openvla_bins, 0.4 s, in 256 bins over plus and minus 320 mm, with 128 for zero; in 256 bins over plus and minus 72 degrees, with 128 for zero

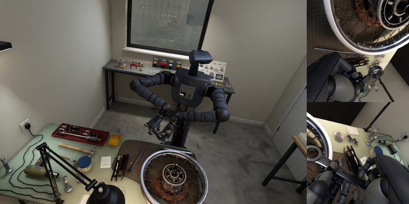R 2 237 1275, -10 83 54, -78 27 -56, 13, tips 17 27 106, 18 65 108, 7 45 65, -10 42 58, -22 42 53. L 48 258 1230, -77 27 -58, 11 -84 -54, 0, tips 16 -39 124, 21 -52 126, 1 -52 125, -12 -53 121, -27 -49 109. Base. Camera 1157, 11 -83 -54

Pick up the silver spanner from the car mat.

128 128 128 128 128 128 55 128 128 128 128 128 128 128 128 131 128 128 129 128 127 130 128 128 128 128 128 128 0 128 128 128 128 128 128 128 128 128 128 128 128 128 128 128 128 128 128
